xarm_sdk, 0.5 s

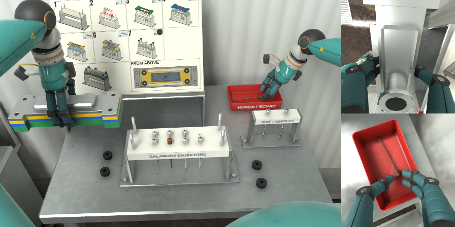R 647 -400 30, 31 28 -91, 77 -64 6, 16, tips 0 -17 146, 12 16 147, -12 16 147. L 591 216 215, 0 0 -100, 94 -35 0, 51, tips 0 33 145, 12 -35 147, -12 -35 146. Base. Camera -24 165 692, 71 -24 -66, -36 -93 -5
right.set_servo_cartesian([647.4, -399.8, 30.0, 176.1, -24.5, 51.7])
right.set_gripper_position(106)
right.move_thumb(0.0, -17.1, 145.6)
right.move_index(11.5, 15.9, 146.7)
right.move_middle(-11.5, 15.6, 146.7)
left.set_servo_cartesian([591.0, 216.0, 215.4, 180.0, 0.1, 69.6])
left.set_gripper_position(343)
left.move_thumb(0.0, 32.8, 145.0)
left.move_index(11.5, -35.2, 146.5)
left.move_middle(-11.5, -35.2, 146.4)
base.move(0.0, 0.0, 0.0)

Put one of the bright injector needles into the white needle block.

right.set_servo_cartesian([615.8, -375.6, 100.9, 172.2, -19.1, 63.0])
right.set_gripper_position(112)
right.move_thumb(0.0, -17.5, 145.7)
right.move_index(11.5, 16.5, 146.9)
right.move_middle(-11.5, 16.2, 146.9)
left.set_servo_cartesian([589.7, 215.4, 221.1, 179.9, 0.0, 69.6])
left.set_gripper_position(243)
left.move_thumb(0.0, -9.0, 125.0)
left.move_index(11.5, 0.5, 134.5)
left.move_middle(-11.5, 0.4, 134.4)
base.move(-0.1, 0.2, 0.0)
